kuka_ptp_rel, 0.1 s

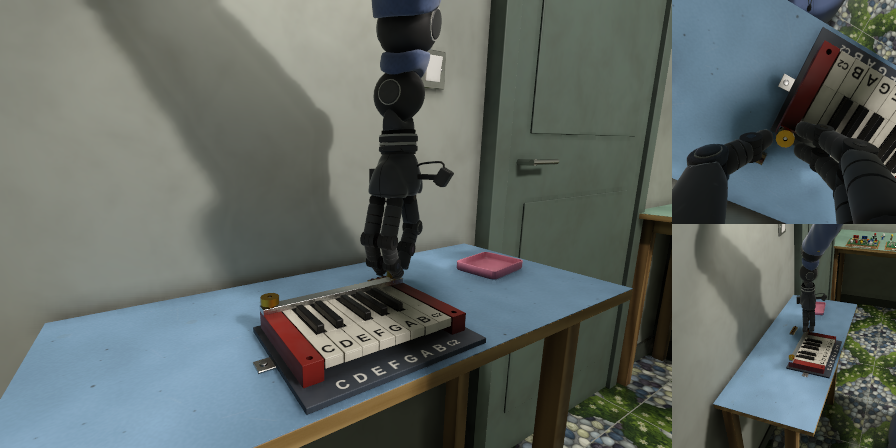R joints 126 23 116 124 39 8 94, 330 -728 872, 0 0 -100, 84 54 0, 28, tips 0 -26 177, 15 24 178, -15 24 178. Torso joints 665. Base. Camera 608 -241 1047, -33 -92 -20, -94 34 -1

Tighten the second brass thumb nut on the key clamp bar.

PTP_REL {A1 -1.15, A2 -0.46, A3 -0.48, A4 -0.15, A5 1.28, A6 -0.17, A7 -10.04}
GRIP(27.8)
